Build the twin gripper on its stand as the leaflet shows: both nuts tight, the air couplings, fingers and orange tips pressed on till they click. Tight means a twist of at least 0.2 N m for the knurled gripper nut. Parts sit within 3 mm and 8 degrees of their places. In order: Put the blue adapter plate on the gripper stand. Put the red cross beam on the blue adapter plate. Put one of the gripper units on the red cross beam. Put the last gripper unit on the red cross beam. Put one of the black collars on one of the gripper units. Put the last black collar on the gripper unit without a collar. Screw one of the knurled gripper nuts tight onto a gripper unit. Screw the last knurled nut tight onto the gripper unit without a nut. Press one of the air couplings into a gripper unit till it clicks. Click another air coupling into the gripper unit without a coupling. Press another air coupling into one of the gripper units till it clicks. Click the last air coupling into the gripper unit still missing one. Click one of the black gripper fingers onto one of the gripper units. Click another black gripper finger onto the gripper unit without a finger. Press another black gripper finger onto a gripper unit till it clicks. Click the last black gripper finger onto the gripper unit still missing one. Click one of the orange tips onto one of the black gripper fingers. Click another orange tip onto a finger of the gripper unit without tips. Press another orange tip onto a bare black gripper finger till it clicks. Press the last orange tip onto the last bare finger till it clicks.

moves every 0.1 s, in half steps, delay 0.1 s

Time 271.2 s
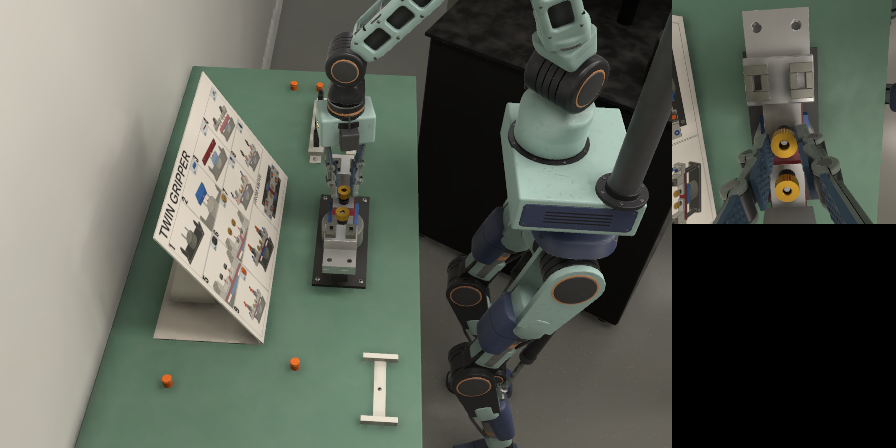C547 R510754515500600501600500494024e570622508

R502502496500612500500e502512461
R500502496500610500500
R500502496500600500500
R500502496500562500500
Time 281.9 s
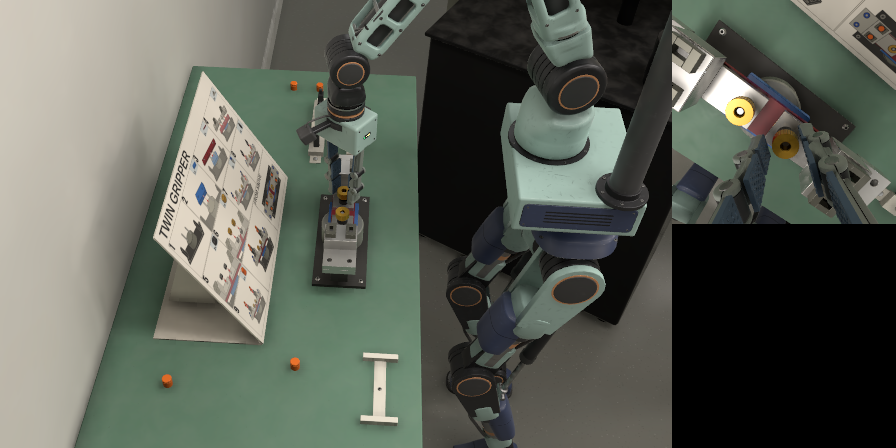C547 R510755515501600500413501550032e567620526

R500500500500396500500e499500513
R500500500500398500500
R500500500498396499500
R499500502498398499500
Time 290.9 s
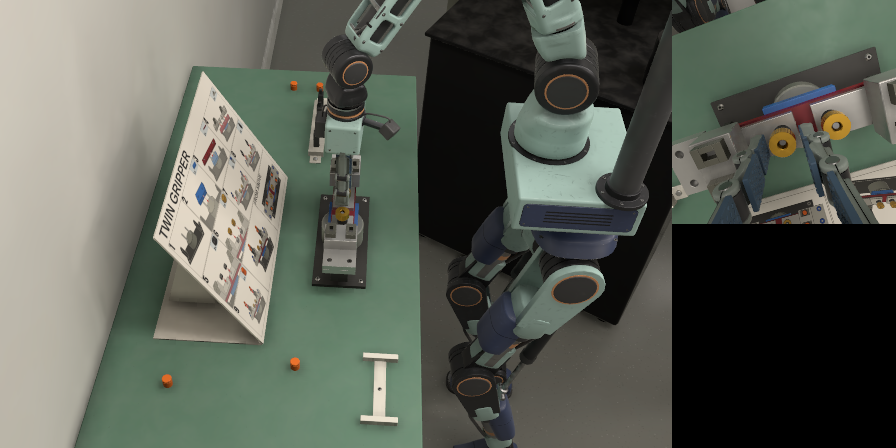C547 R509755515500600500487500401027e565621536

hold
hold
R501500498500500500492
R501500498500508500500
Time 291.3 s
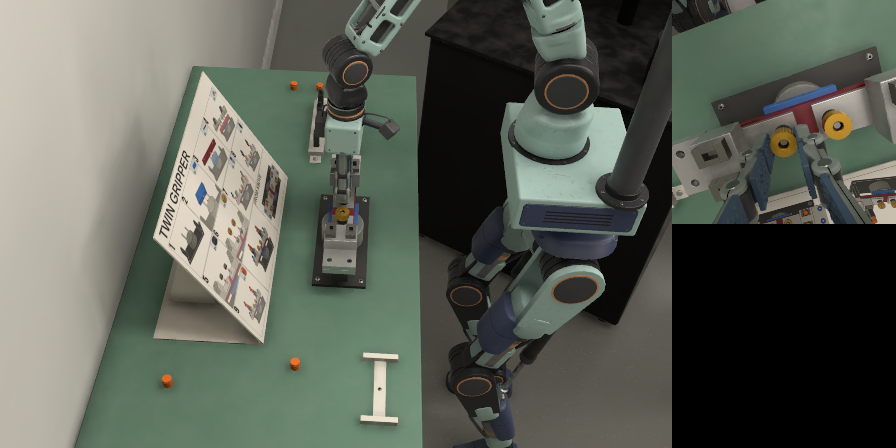C547 R509755515500600500487500401024e565621536

R501500498500546500500
R501500498500584500500
R501500498500602500500
R502500496500606500500
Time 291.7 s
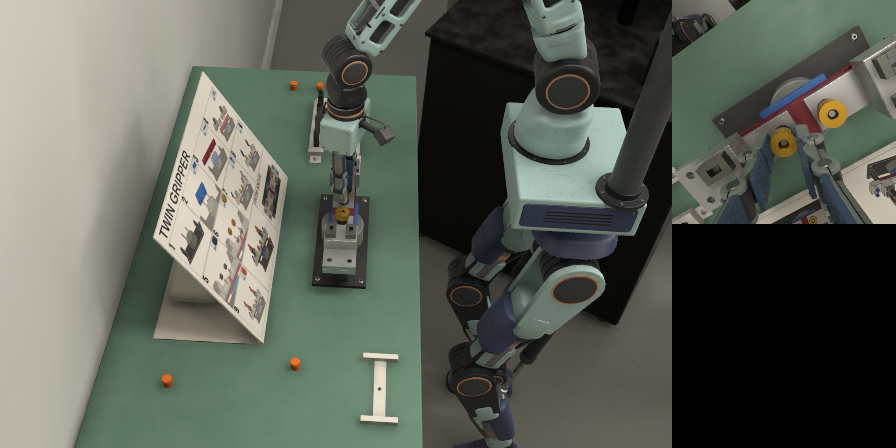C547 R510755515501600500447500415024e566620533

R502500496500606500500
R502500496500606500500
R500500496500608500500
R500500496500608500500
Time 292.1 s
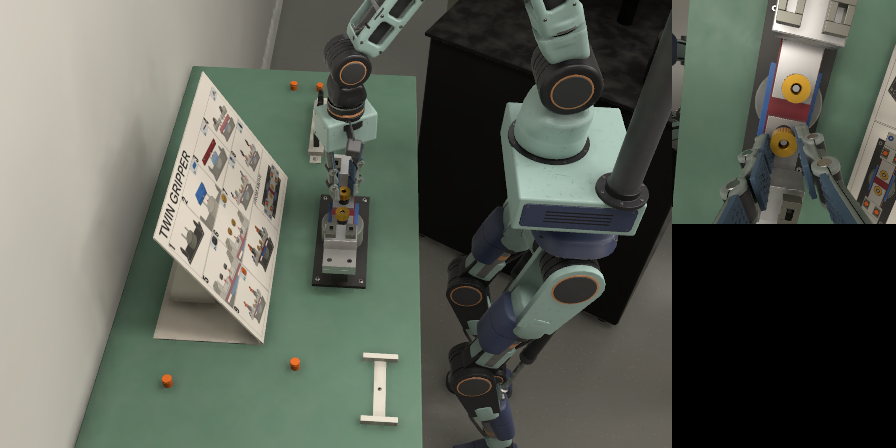C547 R510755515501600500402501480024e566620529

R500500496500606500500
R500500496500606500500
R500500496500606500500e506500472
R500500496500608500500
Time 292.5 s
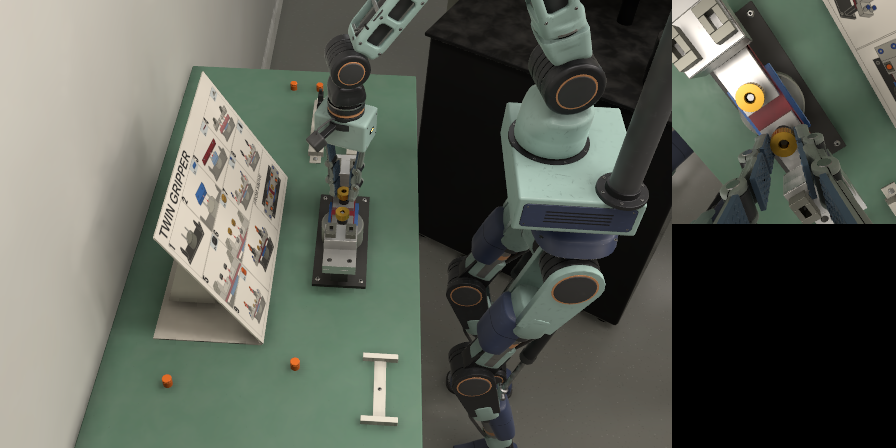C547 R510755515501600500418501557024e567620524

R500500496502606501500
R499498497502606501500
R499498497499608502500
R499498497499608502500
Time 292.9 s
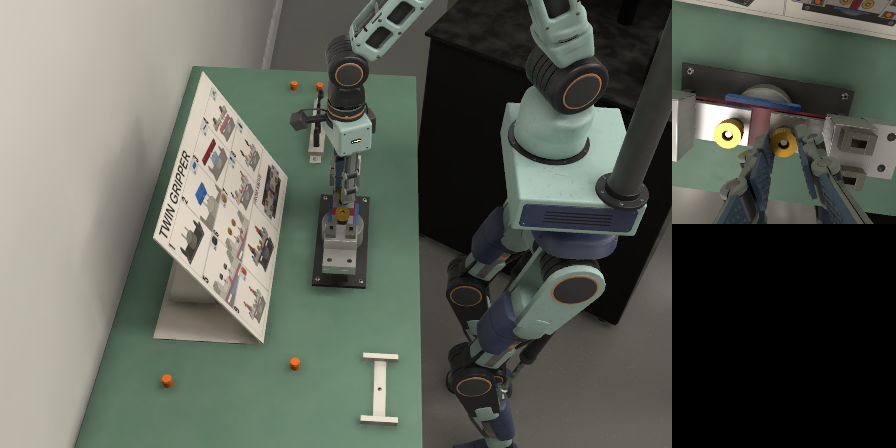C547 R510756515501600500485500599024e568620520

R499498497502606501500
R499498497502606501500
R499498497502606501500
R499498497500608500500
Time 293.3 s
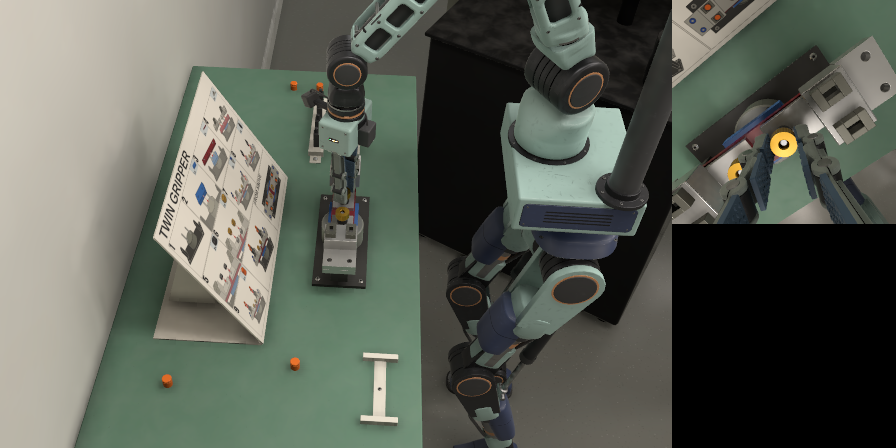C547 R510756515501600500552499585024e568621516

R499498497500606500500
R501498498502606501500
R501498498502604501500
R501498498502604501500
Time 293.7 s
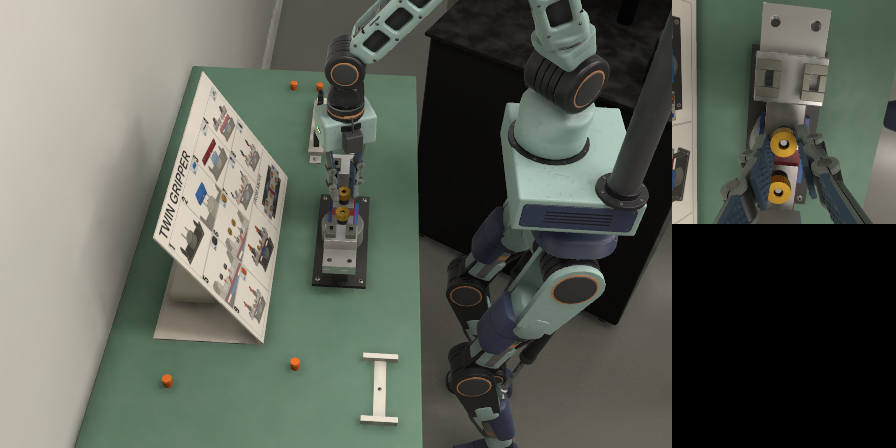C547 R510756515501600500599499510024e569622510

R501498498500606500500e507508466
R501498498499606502500
R501498498502606501500
R501498498502598501500
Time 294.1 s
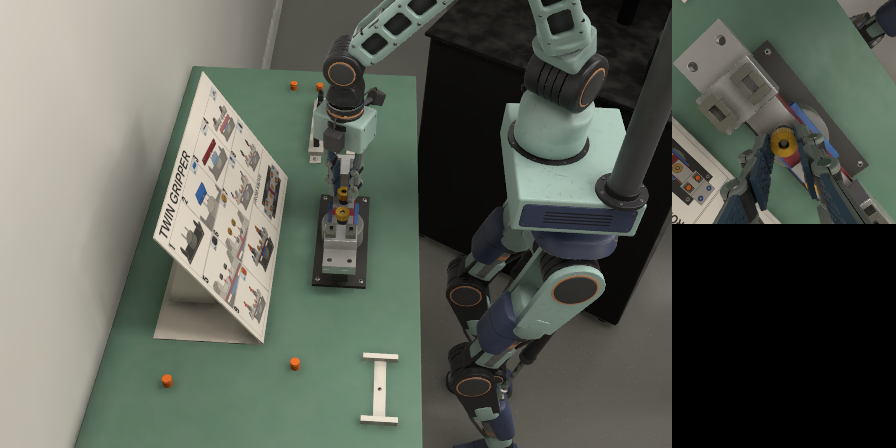C547 R509756515501600500576499435024e570624503

R503498499502562501500
R503498499500520500500
hold
hold
